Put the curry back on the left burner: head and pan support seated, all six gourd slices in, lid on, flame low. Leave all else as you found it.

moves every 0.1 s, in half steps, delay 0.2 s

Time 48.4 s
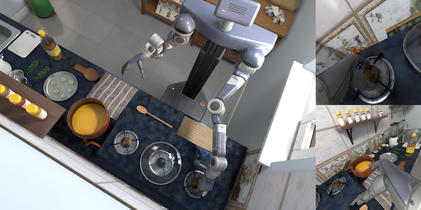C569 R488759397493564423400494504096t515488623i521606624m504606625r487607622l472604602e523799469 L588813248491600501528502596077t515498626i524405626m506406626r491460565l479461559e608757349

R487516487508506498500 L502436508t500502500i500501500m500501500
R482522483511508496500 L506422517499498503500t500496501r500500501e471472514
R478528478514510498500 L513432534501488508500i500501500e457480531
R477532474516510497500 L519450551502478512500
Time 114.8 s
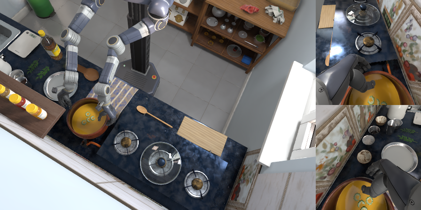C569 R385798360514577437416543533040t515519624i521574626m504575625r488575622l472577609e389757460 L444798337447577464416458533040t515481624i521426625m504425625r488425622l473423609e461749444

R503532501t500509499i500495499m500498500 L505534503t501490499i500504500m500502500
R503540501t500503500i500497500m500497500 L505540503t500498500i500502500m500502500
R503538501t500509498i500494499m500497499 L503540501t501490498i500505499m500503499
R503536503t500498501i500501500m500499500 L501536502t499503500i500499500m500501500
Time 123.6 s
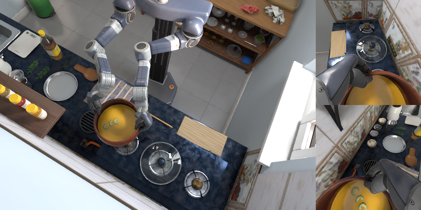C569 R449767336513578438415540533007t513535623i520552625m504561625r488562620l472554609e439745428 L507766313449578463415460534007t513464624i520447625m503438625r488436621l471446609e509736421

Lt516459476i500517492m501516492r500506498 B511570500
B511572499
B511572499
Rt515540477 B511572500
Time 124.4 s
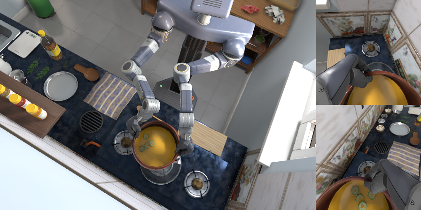C569 R504767304512578439415540533007t514535624i520552625m504561625r488562620l472554609e493746396 L562766281449578463415460534007t513464624i518447625m503438625r487436621l471446609e563736389

B510564499
B509561499
B509557500
B508553500
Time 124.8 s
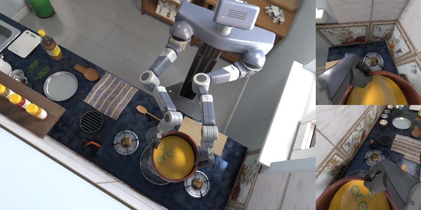C569 R528767290512578439415540534007t514535624i520552625m504561625r488562620l472554609e518746382 L586767267449578464415460534007t513464624i518447625m503438625r487436621l471446609e588736375

B507549500
B506545500
B506540500
B506535499
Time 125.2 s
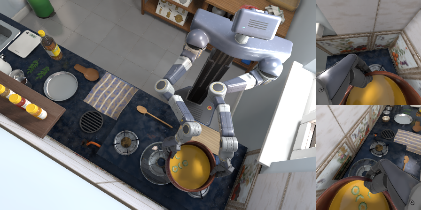C569 R545767280512578439415540534007t514535624i520552625m504561625r488562620l472554609e537746371 L603767257449578464415460534007t513464624i518447625m503438625r487436621l471446609e607736364

Lm502517491l499500500 B505530499
Rt516540476m501484492r500497500 B504524500
B503518500
B502513500
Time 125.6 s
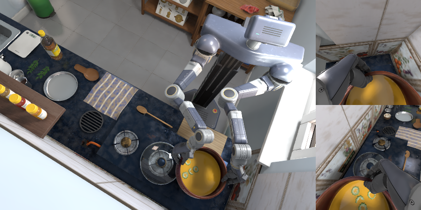C569 R557767273512578439415540534007t514535624i520552625m504561625r488562620l472554609e549746364 L615767249449578464415460534007t513464624i518447625m504438625r487436621l470445609e619736356

B501507500
R497488511
hold
hold
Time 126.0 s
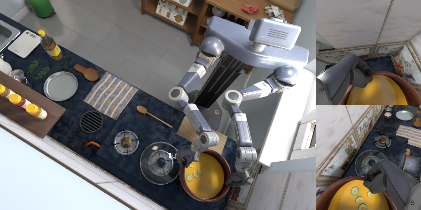C569 R560767271512578439415540534007t515535624i520552625m504561625r488563621l472554609e552746362 L618767248449578464415460534007t513464624i518447625m504438625r487436621l470445609e622736355

hold
hold
Ri499481490m500483491
hold
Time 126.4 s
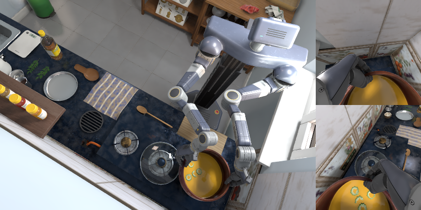C569 R559767272512578439415540534007t515535624i520552625m504561625r488563621l472554609e552746362 L617766248449578464415460534007t513464624i518447625m504438625r487436621l470445609e622736355

hold
Ri498482491m501484493
hold
R503492503500500500500 L505492503500500500500t516459476r500505498l501501500
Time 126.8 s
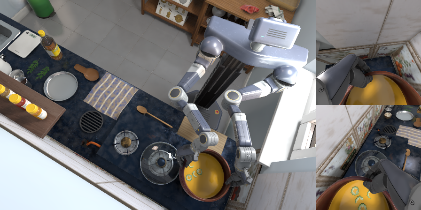C569 R559767272512578439415540534007t515534624i520552625m502562624r488562621l472554609e552746362 L617766248449578464415460534007t513464624i518447625m504438625r487436621l470445609e622736355

R504498494i499481490m502484493r500496499 L508498493
R505506484 L510508480
R506514473 L512514471
R504520467i497482491r500496499 L512518467
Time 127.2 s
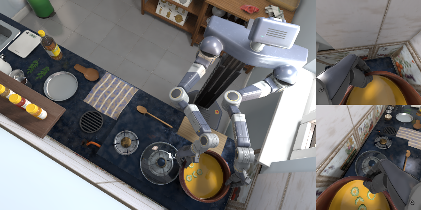C569 R559769269511579440414538533007t516535624i522552625m502561624r487562621l472554609e555745360 L617768245451579463414463535006t514464624i518447625m504439624r487436620l470446609e623737352

R505522469 L512522467
R503522476 L510524474
R502522487 L510524484
R500520500 L509520495
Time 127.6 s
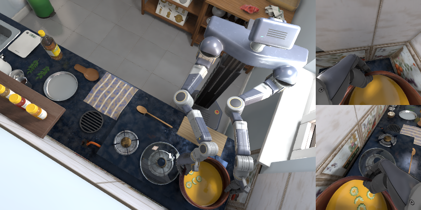C569 R560776260511579440414538533007t516534624i523552625m503561624r487562621l472554609e561745357 L618775237451579463414462535006t514464624i518447625m504439624r487437620l470446609e627739345

R501514508 L509514503
R499506509 L509506508
R497502509 L509504508
R497498509 L507500508
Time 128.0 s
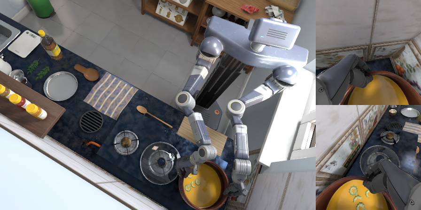C569 R561782259512579440414538533007t517534624i523552625m503561624r487561621l472554609e563747356 L618781235451579463414463535006t514464624i518447625m504439624r487437620l470446609e628742344

hold
L506496504
R496496508
hold
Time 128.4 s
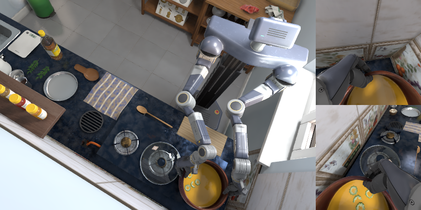C569 R561782259511579439413538533007t517534624i523551625m503561624r487561621l472554609e563748356 L619782236450578463414462535006t514464624i518447625m504439624r487437620l471446609e629743344

R500490506500500500500 L504490505500500500500
hold
Rt512540476i496482490r500496499 Li501518491r500503499l501501500
hold
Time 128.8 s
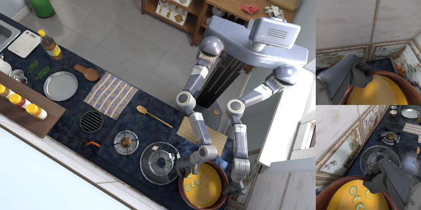C569 R561782259510579440412536532007t517534624i523552625m503561624r487561621l472554609e563748356 L618782235452579462414464536006t514464624i519447625m504439624r487437620l471446609e628743344

Lt514459476i500517492
R503488510500500500500 L505488509500500500500i498512494
hold
Rt511539477i498480490r501495498 Lt513460476i499515493
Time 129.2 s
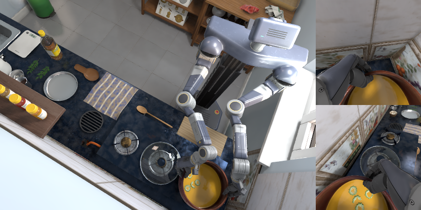C569 R561782259510580441412535532006t517535624i522552625m502561624r487561621l472554609e563747356 L618782235452579462413465536006t515463624i521447625m504439624r487437620l471446609e628744344

hold
R501496508t509534482i498483492m502487495r501496499 L504496505t511465481i497512495m500513493
Rt505515495i500493497m501494498r500498500 Lt505484494i498505498m500506497r500501500
Rt501500500i500501500m500501500r499501500 Lt500501500i500499500m500499500r500499500l500499500
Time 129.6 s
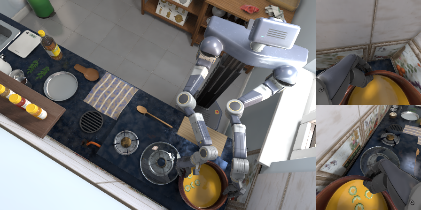C569 R561782259510580441412534532007t517535624i523552625m503561624r488560621l472554609e564747356 L618782235453579462413466536006t515463624i522446625m504439624r486437620l471446609e628744344

Rt500499500i499502500m499502500r499503500l500502500 Lt500502500i501498500m500498500r500498500l500498500
Rt501498500i500503500m499504500r500504500l500504500 Lt500503500i500498500m500496501r500496500l500497500
Rt501497499i500503499m500505500r500505500l500505500 Lt501503499i500498499m500495500r500495500l500495500
Rt500491499i500514499m500511500r500510500l500516500 Lt501511500i500488500m500489501r500489501l500485500
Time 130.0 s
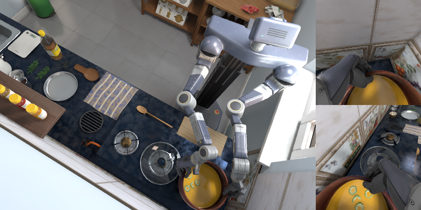C569 R561781259510579440412536532014t517531624i522556625m502564624r487564621l472557609e563747356 L619781236452579462414464536013t515467624i523442625m504436625r486434620l472444609e629743344

Rt499488500i500517500m501510501r500509501 Lt500512500i499483499m500490500r501489501l500486500
Rt498492501i500512501m501505501r501505501l500511500 Lt499509500i498488500m500495500r501494501l500490500
Rt499497501m502500501l501505500 Lt499503500i499496500m500501500r501501501l501494500
Rt499501500 Li499501501r500504500
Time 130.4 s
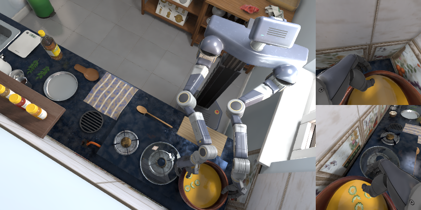C569 R561782259510579440413536532037t515520624i522572625m503573625r487573622l472572609e563747356 L619781236452579462414464536037t515478624i521427625m504427625r487424621l472429609e629743343

L503498503502500506500e508508487
L503498503505498509500r500502500e515518482
Le518526484
Le518530486
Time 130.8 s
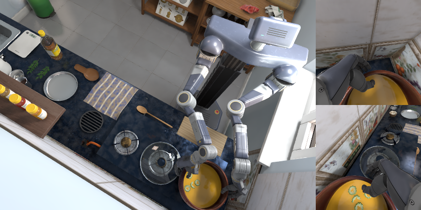C569 R561782260511579440413536532035t515522624i522572625m504572626r488572622l473574609e563747356 L619781236449578463415461534035t515478624i521428626m504429625r487427621l473426609e630745342

Lm500499500e520532485
Le520528485
R499488504496502495500 L503488503
R497470505495504491500 L503472503
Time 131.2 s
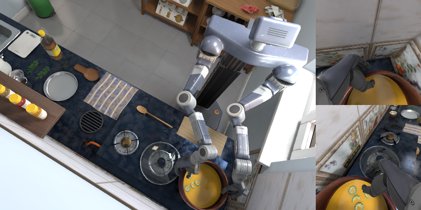C569 R561782259511579440413536532035t515522624i522572625m504572626r488572622l473574609e563747356 L619781236449578463415460534035t515478624i521429626m504428625r487428622l473426609e633752340

R494448506 L501450504
R491428511500500500500 L502428506
R483434518502492506500 L503416510497504499500
R470458524501480510500 L502412514494508496500
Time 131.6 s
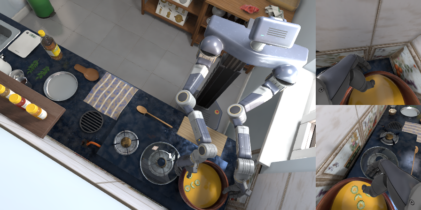C569 R559770261512578439414539532035t515522624i522572625m504572626r488572622l473574609e562743356 L619769236449578463415460534035t515478624i521429626m504428625r487428622l473426609e633748338

R456482533502472514500 L504412520494512494500
R448494540503470516500e438516543 L506414523493516492500
R448500542503472516500e440514547 L507414527491518490500
R450500539501472516500 L507414529491518490500
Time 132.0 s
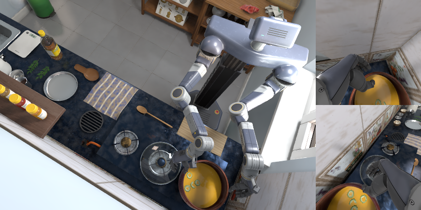C569 R549766268516581443405529515035t515522624i522572625m504572626r488572622l473574609e551745363 L620750240450579465417467545035t515478624i521429626m504428625r487428622l473426609e631741339

R457506535501470515500 L509414529491516490500
R462516531502472514500 L511416526491516490500
R468526525503472516500 L511416526492518490500
R473532519503472516500 L511414526492518490500
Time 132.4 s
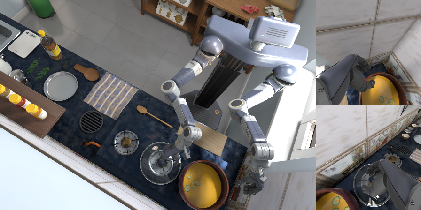C569 R540768274518583447402519497035t515522624i522572625m504572626r488572622l473574609e540749374 L621734245451580465421476556035t515478624i521429626m504428625r487428622l473426609e630735341

R480542515503472516500 L509414527491518492500
R485552511503472516500e482526535 L509416527491518492500e499454503
R486556509502472514500 L511418526491516490500e502452506
R488556508502472514500 L510420524491516490500
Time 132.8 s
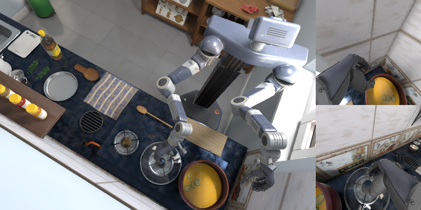C569 R534780278519587454404506473035t515522624i522572625m504572626r488572622l473574609e535755382 L623713252452582467429486569035t515478624i521429626m504428625r487428622l473426609e629726342

R492550507502476512500 L507432523493514492500
R496538506501482510500 L507448517496510495500
R499522503500490506500 L508468510497506499500
R501508502
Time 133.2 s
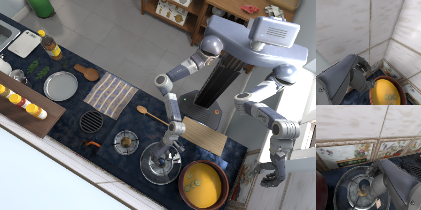C569 R532790279519589459410499457035t515522624i522572625m504572626r488572622l473574609e533761388 L623700256454583468435493575035t515478624i521429626m504428625r487428622l473426609e631717343

R503500501
L503500501
hold
hold
hold
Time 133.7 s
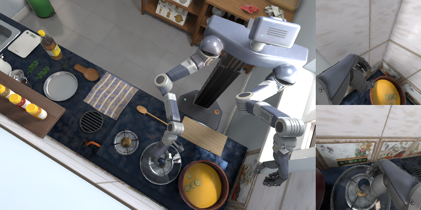C569 R532791279519589458410499457035t515522624i522572625m504572626r488572622l473574609e533762389 L624699256454582468435493576035t515478624i521429626m504428625r487428622l473426609e631716343

R504496501 L505498503
hold
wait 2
Re507510496
Re521532493
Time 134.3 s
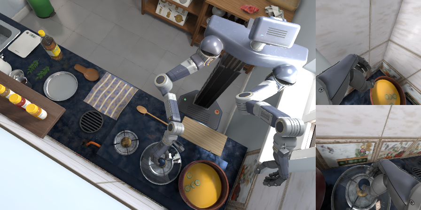C569 R532790279519589458410499457035t515522624i522572625m504572626r488572622l473574609e533762389 L624699256454582468435493576035t515478624i521429626m504428625r487428622l473426609e631716343

R504498501e532546489
Re536546488
Re539544485
Re541540484
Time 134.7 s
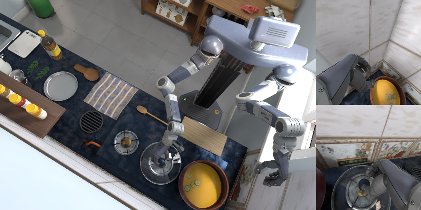C569 R532790279519589458410499457035t515522624i522572625m504572626r488572622l473574609e539770387 L624699256454582468435493576035t515478624i521429626m504428625r487428622l473426609e631716343

Re541536484
Re543532484
Re545528483
Re545524483
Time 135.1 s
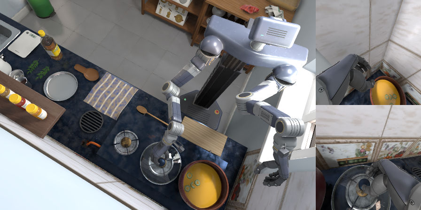C569 R532790279519589458410499457035t515522624i522572625m504572626r488572622l473574609e548778384 L624699256454582468435493576035t515478624i521429626m504428625r487428622l473426609e631716343

R505500503
Re513506494
hold
R501498502500498500500
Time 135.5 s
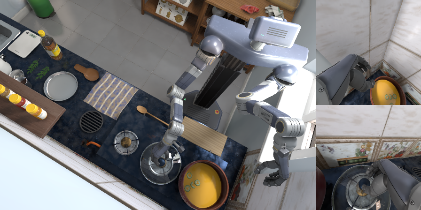C569 R533790279518589459410499457035t515522624i522572625m504572626r488572622l473574609e554782382 L624699256454582468435493576035t515478624i521429626m504428625r487428622l473426609e631716343

hold
hold
Rt500498501i499503501m500497498
Rt500489502i498513502m500485489r500492497l500497499
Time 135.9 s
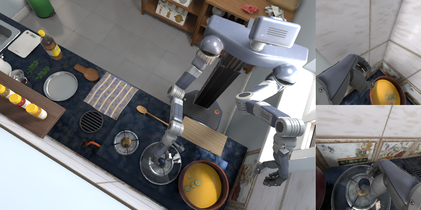C569 R532791279519589459410499456035t515522624i521572626m504572626r488572622l473574609e555782382 L624699256454582468435493576035t515478624i521429626m504428625r487428622l473426609e631716343

Rt500477501i496525500m501473471r501473480l503480492
Rt500472498i495527497m502478460r502468458l506467475
Rt500478497i496519496m502489464r503481453l505472459
Rm501499481r501496472l502488462
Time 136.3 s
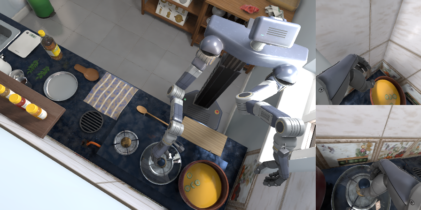C569 R532790279519589459410499457061t515496625i517600625m506544588r490540589l478545591e554782382 L624699256454582468435493576035t515478624i521429626m504428625r487428622l473426609e631716343

Rm500499492r500500490l501498480
Rm500500497r500500498l501500495
R503498501r500500495l500500497
Rr500500498l500500498
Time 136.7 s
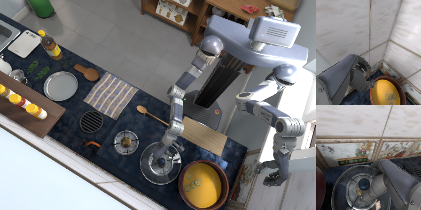C569 R532790279519589459410499456071t515488623i515605624m506544575r490540570l479538563e554782382 L624699256454582468435493576035t515478624i521429626m504428625r487428622l473426609e631716343

Rr500500498l500500498
Rr500500499l500500499
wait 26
R504516501497500499500t501504501i500496501
R504534501t500515502i499483502
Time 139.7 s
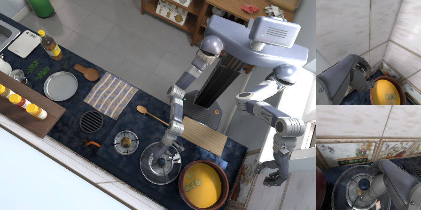C569 R532790279519589459410499456072t515488623i515605623m506544574r490540566l478539560e554782382 L624699256454582468435493576035t515478624i521429626m504428625r487428622l473426609e631716343

R504542501499502498500t500516501i499482502
R503540501t500512500
R503538501t500502500i500496500
R503532501t500501500i501500500
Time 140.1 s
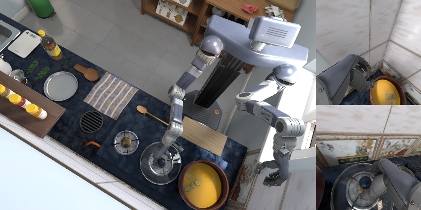C569 R533799279520588458410500457046t515504625i514587626m506544574r490540566l478539560e557786384 L624699256454582468435493576035t515478624i521429626m504428625r487428622l473426609e631716343

R503518501t500509500i501493500m500500499r500501499l500500499
R503504501t500502500i500499500m500499500l501500500
Rt500507500i500492500m500500499l501500499
Rt500498500i500503500m500500501l500500501
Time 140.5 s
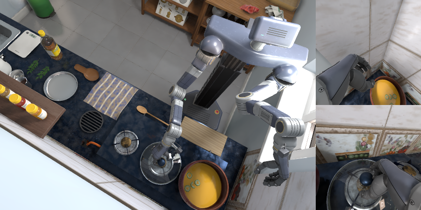C569 R533804279520588458410500457040t515509625i515583626m506544574r490540566l478539559e558787385 L624699256454582468435493576035t515478624i521429626m504428625r487428622l473426609e631716343

Rt500501500i500498500r500500501
Rt500509500i500491500
hold
Rt500510500
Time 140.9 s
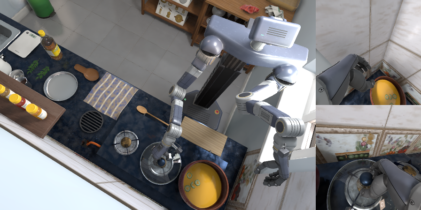C569 R533804279520588458410500457038t515510625i515582626m506544575r490541566l478539560e558787385 L624699256454582468435493576035t515478624i521429626m504428625r487428622l473426609e631716343

Ri500497499
Rt500513497i502482495m500500498r500500498l501500498
Rt502530491i504466488m500500497r500500497l501500497
Rt504542483i507456480m500500497r500500497
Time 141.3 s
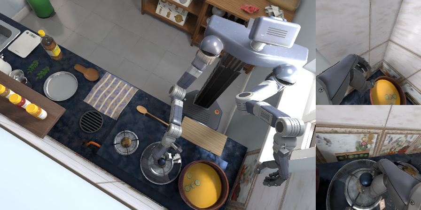C569 R533804279520588458410500457026t515518625i515575626m506544575r490541566l478539560e558787385 L624699256454582468435493576035t515478624i521429626m504428625r487428622l473426609e631716343

R501494504i508459482m500500497r500500497l501500497
R497484505t504538487i507462485m500500497r500500497
R490468508t502529492i505468490m500500497r500500497l501500497
R483444512t503529491m500500497r500500497
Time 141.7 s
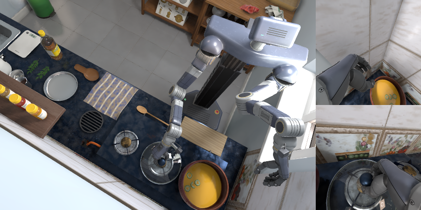C569 R533803279520589458410500457023t515520624i514572625m506544570r490540562l479539556e558787385 L624699256454582468435493576035t515478624i521429626m504428625r487428622l473426609e631716343

R482426516498498501500i506467489m500500497l500500498
R487410513498492501500t503529491i505468489m500500497r500501497l500500498
R494402506500486500500t502528492i502469489m500500497l500501498e466456480
R497402505500484500500t509532490i501466487m500500497e465450478 L505500503
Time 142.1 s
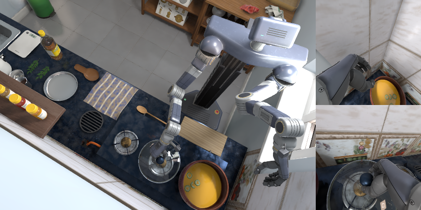C569 R529792281520588458410499456023t514520624i521571626m507544567r491540559l479539554e554783383 L624699256454582468435493576035t515478624i521429626m504428625r487428622l473426609e631716343

R501402502500482500500t507530492i505470490m500501498r499501499l500501499e473448475
R504400501500482500500t506527493i505472491r499501499l500501499e477444474
R512404498500482500500t504526494i505474492m500501499e481442473
R535422484500480500500t503524494i504476493r500501499l500501499e492448469
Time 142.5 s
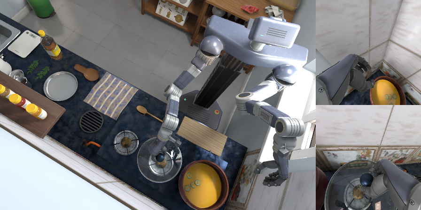C569 R528772281525588461416500445024t515518624i514571625m507544563r490541557l479540552e547772378 L624699256454582468435493576035t515478624i521429626m504428625r487428622l473426609e631716343

R558444471500478500500e509458463
R574470461500480500500t504526494i503474492r500501499l500501500e519472467
R583486456498482501500t505529493i504472491e526482469
R584496456500482500500e529484467
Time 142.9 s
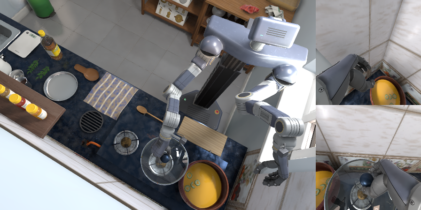C569 R536758277531588465426500433025t514518624i515571625m507545563r490542556l478541551e548763371 L624699256454582468435493576035t515478624i521429626m504428625r487428622l473426609e631716343

R583494456500484500500e531480467
R583494456498484501500t504528493i505474492e532480469
R583494456498482501500
R583494456500482500500t503526493i504474492
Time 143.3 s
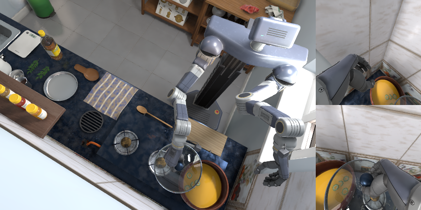C569 R555757267535589470435500424025t516518624i514570625m507545563r490543556l478542551e555759365 L624699256454582468435493576035t515478624i521429626m504428625r487428622l473426609e631716343

R583494456500484500500t504528493i502472491
R583494456498484501500t505531491i503470490
R581496459497482499500t505530492i504471490
R574498463499484498500t503528492i504473491
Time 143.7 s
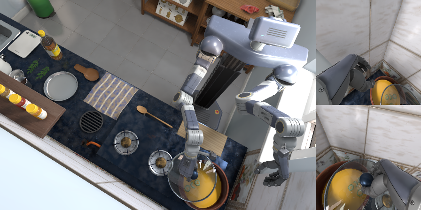C569 R575758255539589475447500415025t516518624i515570625m507545563r490543556l478542551e564754358 L624699256454582468435493576035t515478624i521429626m504428625r487428622l473426609e631716343

R561504468500488500500t504527493i503474491
R542514480t503526493i504475492
R521522493498498501500t503525494i504476493
R504516501
